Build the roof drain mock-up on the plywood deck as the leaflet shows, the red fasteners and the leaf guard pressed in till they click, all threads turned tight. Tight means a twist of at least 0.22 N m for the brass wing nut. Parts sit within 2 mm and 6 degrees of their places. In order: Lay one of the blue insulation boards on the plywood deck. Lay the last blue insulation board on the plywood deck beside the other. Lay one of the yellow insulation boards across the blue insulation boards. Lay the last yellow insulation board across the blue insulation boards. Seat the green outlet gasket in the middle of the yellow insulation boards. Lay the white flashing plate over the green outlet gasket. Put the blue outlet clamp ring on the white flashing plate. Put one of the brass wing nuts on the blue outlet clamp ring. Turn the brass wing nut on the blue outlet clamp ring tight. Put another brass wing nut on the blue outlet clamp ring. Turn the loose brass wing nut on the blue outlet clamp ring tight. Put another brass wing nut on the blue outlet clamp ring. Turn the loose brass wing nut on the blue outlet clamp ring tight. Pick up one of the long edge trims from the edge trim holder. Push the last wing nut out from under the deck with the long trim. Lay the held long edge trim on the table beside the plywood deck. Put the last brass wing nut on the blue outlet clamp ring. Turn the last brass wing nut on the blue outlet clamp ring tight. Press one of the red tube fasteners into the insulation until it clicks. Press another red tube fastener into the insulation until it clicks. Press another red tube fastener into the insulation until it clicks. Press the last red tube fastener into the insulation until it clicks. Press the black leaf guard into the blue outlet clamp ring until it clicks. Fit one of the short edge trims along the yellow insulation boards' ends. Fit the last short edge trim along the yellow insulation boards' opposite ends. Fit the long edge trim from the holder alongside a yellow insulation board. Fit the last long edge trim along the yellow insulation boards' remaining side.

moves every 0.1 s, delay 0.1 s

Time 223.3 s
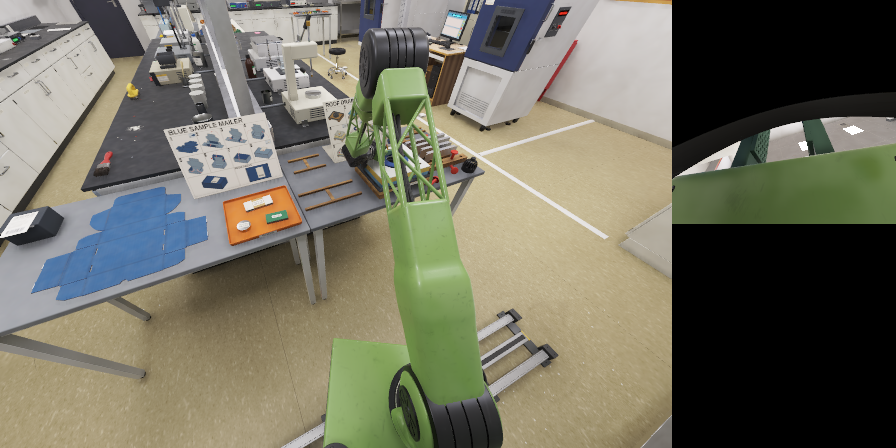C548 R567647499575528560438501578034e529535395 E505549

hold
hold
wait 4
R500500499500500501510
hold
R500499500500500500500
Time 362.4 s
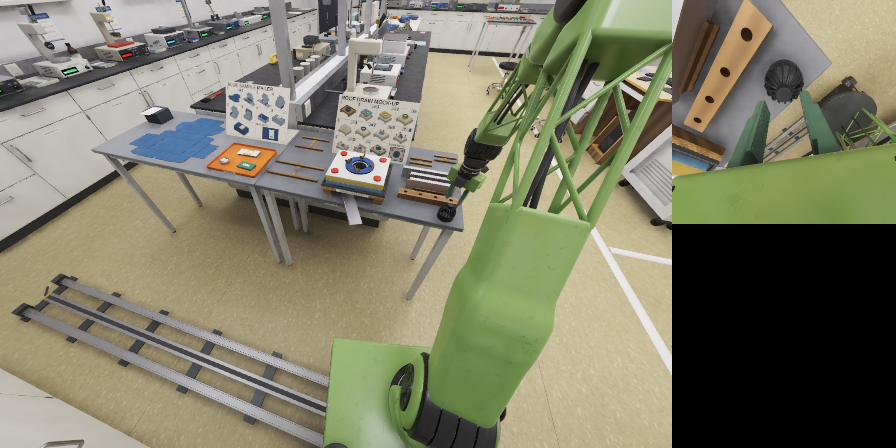C549 R617657414500600500562500422040e591499354 E505549

R500516500
R500513500
R500507500
hold
hold
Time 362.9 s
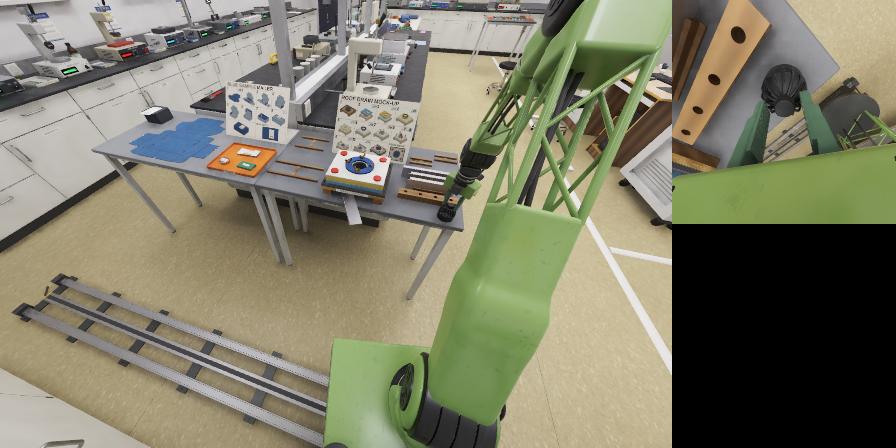C548 R617664414500600500562500422040e593502358 E505549

R500500500500500500472
hold
hold
hold
hold
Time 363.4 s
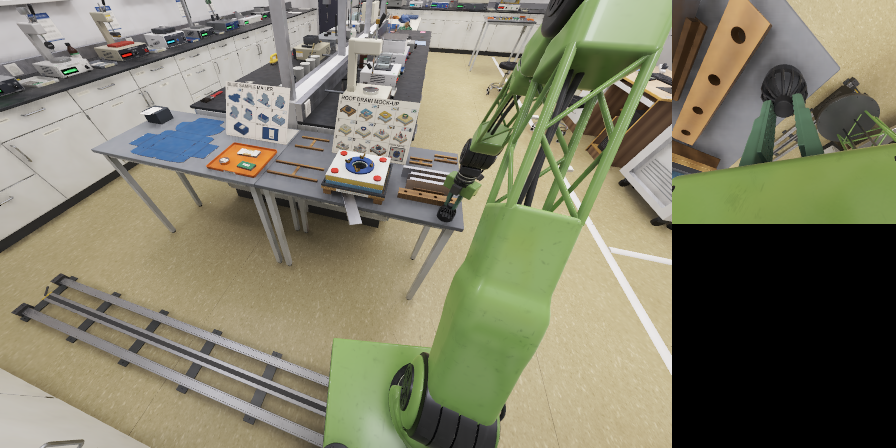C549 R617664414500600500562500422022e593502358 E505549

hold
hold
hold
R500487500
R500473500
R500456499
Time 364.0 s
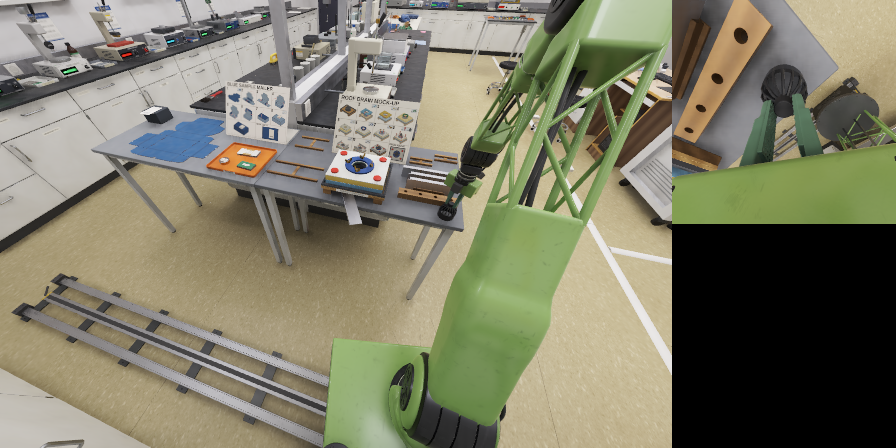C548 R617658414500600500562500422022e591499354 E505549

R499447501
R496440503
R490441507
R475455516
R460471525
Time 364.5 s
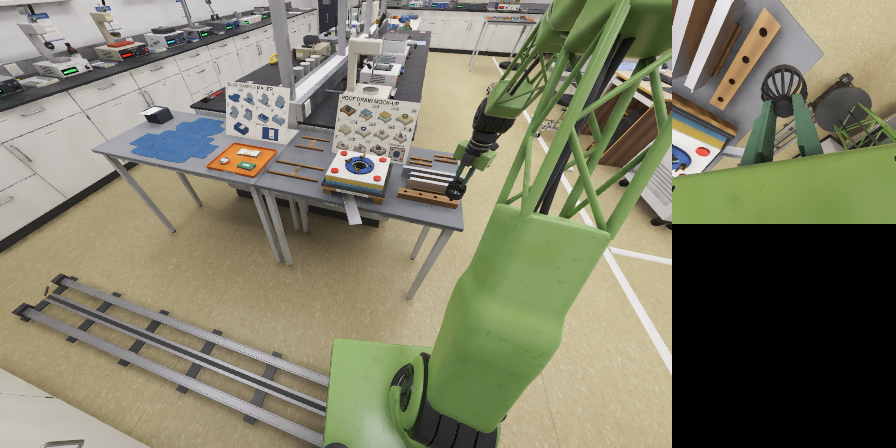C548 R611629418500600501562500422022e581486339 E505549

R452488532
R448496534
R446500535
R446501536
R446501535
